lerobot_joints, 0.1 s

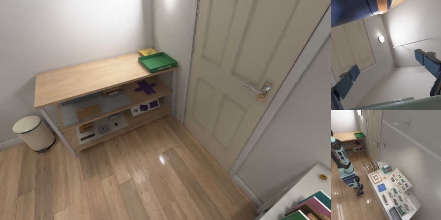R joints -141 -10 19 59 -82 105 52, -65 290 954, 44 87 -22, -89 46 1, 138. Torso joints 429. Base. Head 60 42. Camera -38 208 772, 37 64 -67, 87 -50 0
{"j1.pos": -140.6, "j2.pos": -9.6, "j3.pos": 19.1, "j4.pos": 58.7, "j5.pos": -81.7, "j6.pos": 105.3, "j7.pos": 52.0, "grip.pos": 100, "t1.pos": 429.1, "forward.pos": 0.0, "left.pos": 0.0, "turn_left.pos": 0.0, "pan.pos": 60.1, "tilt.pos": 42.4}

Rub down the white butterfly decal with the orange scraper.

{"j1.pos": -134.3, "j2.pos": -17.7, "j3.pos": 13.7, "j4.pos": 51.9, "j5.pos": -77.2, "j6.pos": 105.6, "j7.pos": 55.9, "grip.pos": 100, "t1.pos": 428.3, "forward.pos": 0.0, "left.pos": 0.1, "turn_left.pos": 0.0, "pan.pos": 60.0, "tilt.pos": 42.4}
